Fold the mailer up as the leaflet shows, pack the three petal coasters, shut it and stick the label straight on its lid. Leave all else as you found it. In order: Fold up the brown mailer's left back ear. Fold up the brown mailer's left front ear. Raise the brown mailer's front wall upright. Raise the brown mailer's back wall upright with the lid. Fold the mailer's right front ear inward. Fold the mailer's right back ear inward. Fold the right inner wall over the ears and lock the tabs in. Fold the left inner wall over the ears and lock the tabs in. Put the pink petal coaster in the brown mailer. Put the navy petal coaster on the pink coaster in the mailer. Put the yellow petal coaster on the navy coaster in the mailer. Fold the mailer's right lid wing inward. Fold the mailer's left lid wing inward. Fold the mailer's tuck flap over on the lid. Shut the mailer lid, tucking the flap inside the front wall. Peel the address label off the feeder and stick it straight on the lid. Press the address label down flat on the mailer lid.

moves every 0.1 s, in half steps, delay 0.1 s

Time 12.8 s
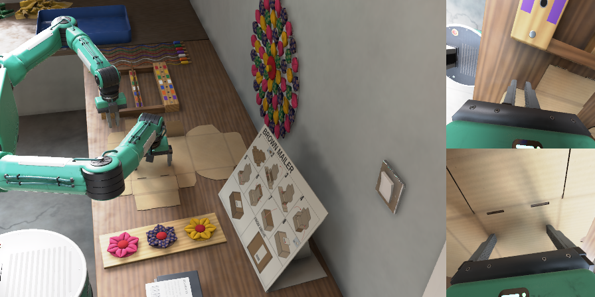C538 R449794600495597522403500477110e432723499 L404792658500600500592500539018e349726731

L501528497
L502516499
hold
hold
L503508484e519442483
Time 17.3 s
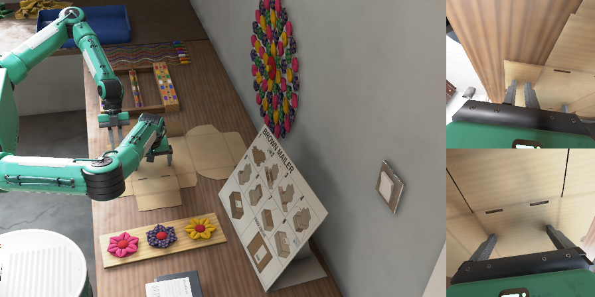C538 R449794600495598521403500475110e432723499 L413786623509590457598500521018e361710721

L499412515532500508500e502400457
L501416515532500508500e502412455
L501448510520500504500
L500484506507500502500
L499500504
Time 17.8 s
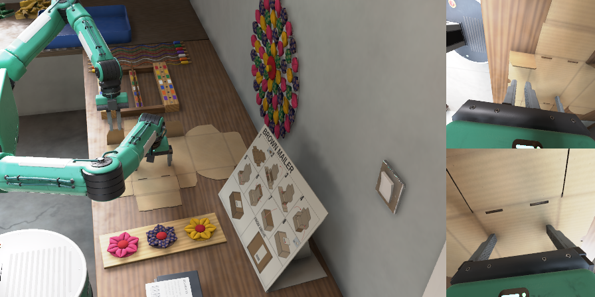C538 R449794600495597522403500475110e432724500 L413772625505597475598500522018e361692713

hold
hold
hold
L500500500
L499500503502500499540
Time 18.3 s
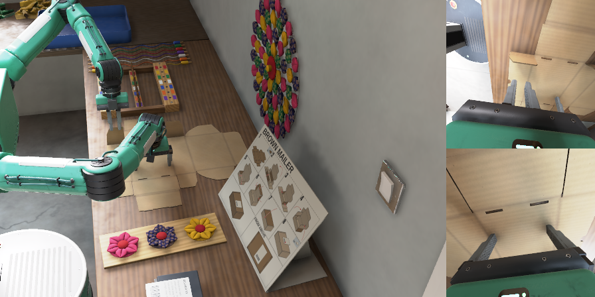C538 R449794600495598521403500475110e432724499 L413772625505597475598500522018e361692713

R495532504 L495500516507498502540
L489500531514498504540
R495534504 L486502539518498504540
L485506537516496503500
L493532522509498501500
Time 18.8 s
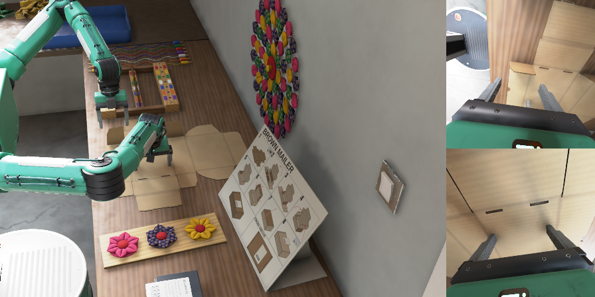C538 R449794600495598522403500475110e432724500 L410773633503599486597500524083e359689713

L499564509504500501500e523516492
L501578502e530522490
L500572500e529528492
L510542503e521522495
L521510506e511510496
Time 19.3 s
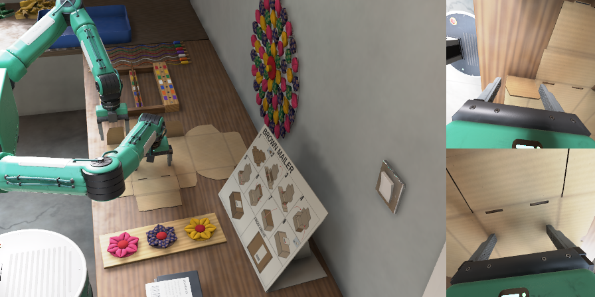C538 R449794600495598521403500475110e432724500 L410789634503599489597500524083e365695711

L521484506e500498500
L519466506e494492500
L525460506e494490500
L532464508e497492497
L539468510
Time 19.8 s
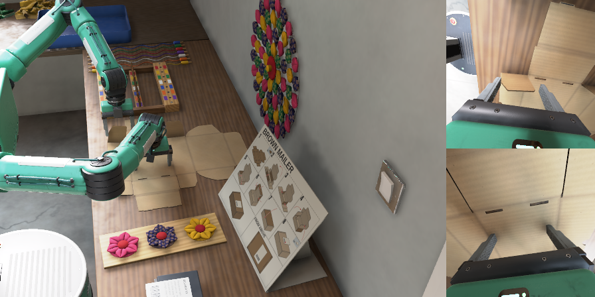C538 R449794600495597522403500476110e432724500 L416782635502599488597501524085e364693711

L541472509
L546480510
L548486511
L551494512
L550502510
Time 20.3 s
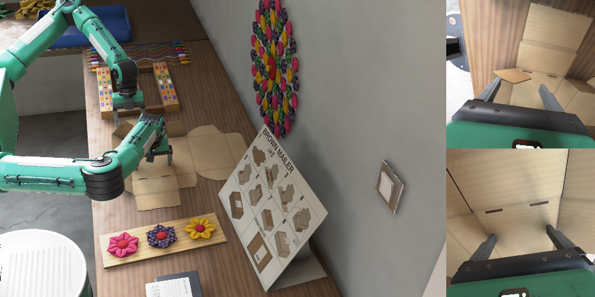C538 R449794600495597522403500476110e432724500 L427775638501599488597502524084e366694709

L548510511
L548516511e520508485
L546524512
L541528509
L525522506
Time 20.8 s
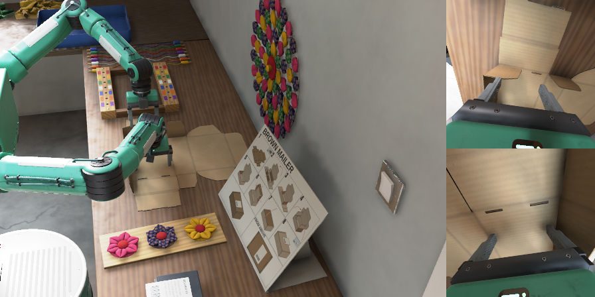C538 R449794600495597522403500476110e432724500 L439777640501599488597502524083e372697706

hold
hold
L498510501
R496524499
R503482490507502502500
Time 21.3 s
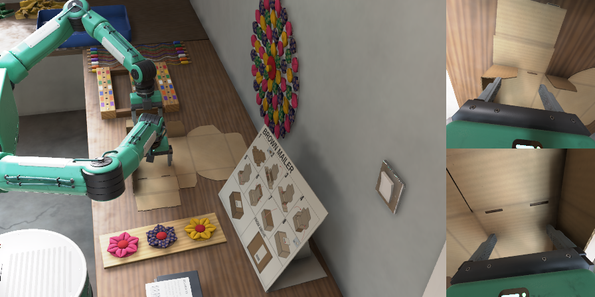C538 R449794600495597522403500476110e432724499 L440778640502599488597501524083e372697706

R508430480514504504500
R505388484513502502500e485462461
R491386492e487446486
R473420495e490462489
R459460493e492480488
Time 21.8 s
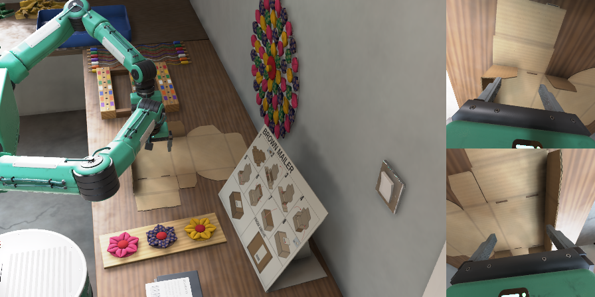C538 R448772597494596529402500478110e428715491 L440778641502599488597501524083e372697706

R456498490
R459526493498500501500
R473558503491500505500
R489582517484500508500
R505584526
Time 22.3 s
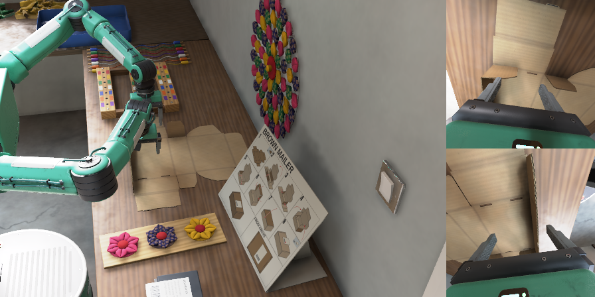C538 R440782597491597523402496478110e429717494 L440778641502599488597501524083e372697706

R512570528496500501500
R507550514499500503500e510528524
R499536504499500504500e506516517
R496532499499500504500e504520505
R493536498e504526507 L497504499
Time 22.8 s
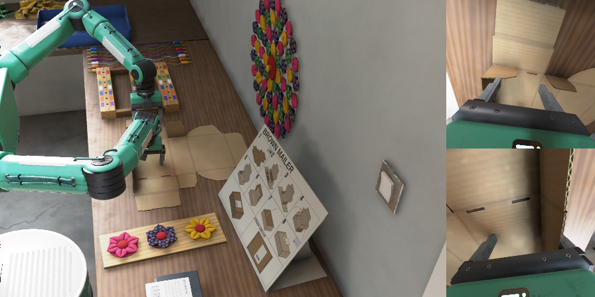C538 R442793601489597521402494479110e432723500 L440778640502599488597501524083e372697706

R495538498498498507500e504526505 L509484501
Re504526507 L525460506502500499500
L560466515504500501500
L590490522507500502500
L603506524509502501500
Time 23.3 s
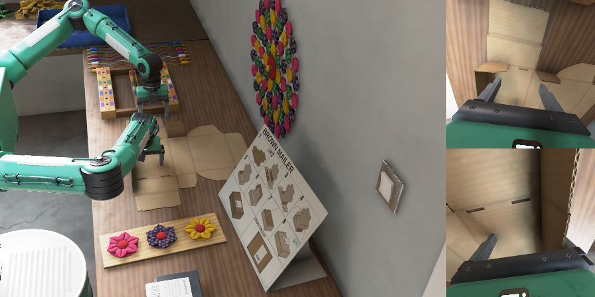C538 R442794601493597522402498478110e432723499 L452772644502600491597501523083e377697700

L597504524509502501500e552526442
L558502516e531514460
L519500506
L503498503
R494534500
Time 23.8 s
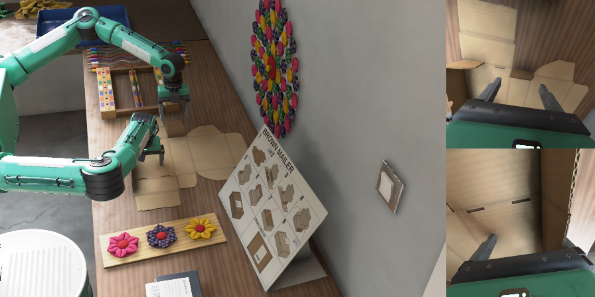C538 R442794601493597522402498478110e432723499 L465772647501600495597500523083e384700693

hold
L502502499
L502508499500502500500
L502536499
L500564500
L501578502
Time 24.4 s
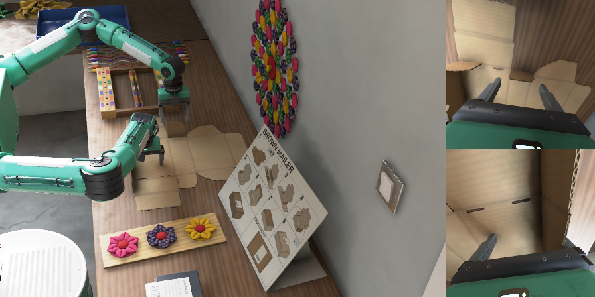C538 R442794601493597522402498478110e432723499 L465779647501600495598500522083e385704693

L499572503e512528498
L489546498e503510501
L479512494e494498508
L480484498
L480470496
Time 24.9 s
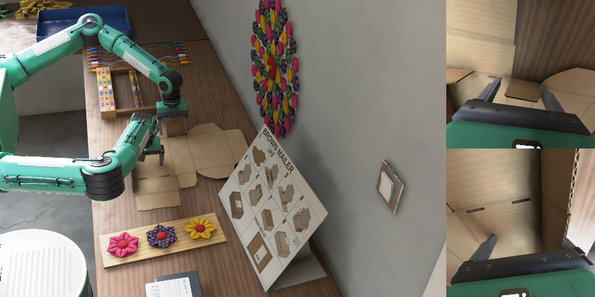C538 R442794601493597522402498478109e432723499 L462788646502600495598499522085e385706695

L477466493
L472470493499500504500
R496536499 L466472493499500509500
L463474491496500514500
L463480491496500518500
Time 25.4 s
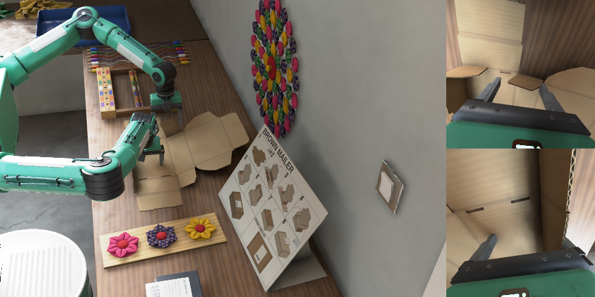C538 R442794601493597522402498478109e432723499 L456778645500600494598502522085e381701697

L463484491496500520500
L459488491498500518500e497492499
L456492490497500516500e494490502
L456498490496500514500
L459504491
